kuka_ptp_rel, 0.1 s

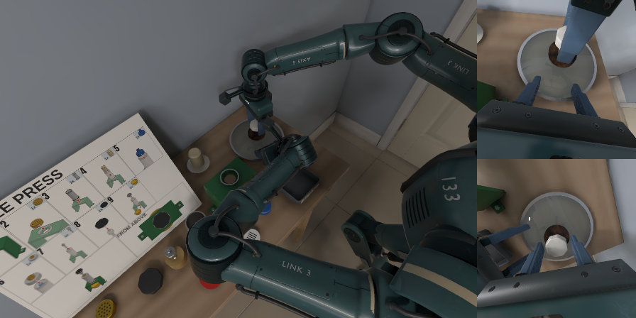R joints 108 -5 -126 49 -51 77 150, 570 7 852, 0 0 -100, 96 -30 0, 51. L joints 91 29 -105 114 40 -65 84, 505 27 807, 65 -21 -73, -30 -95 1, 60. Torso joints 256. Base. Camera 200 394 1446, 44 -36 -82, -71 -70 -8

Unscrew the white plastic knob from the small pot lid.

L: GRIP(60.4)
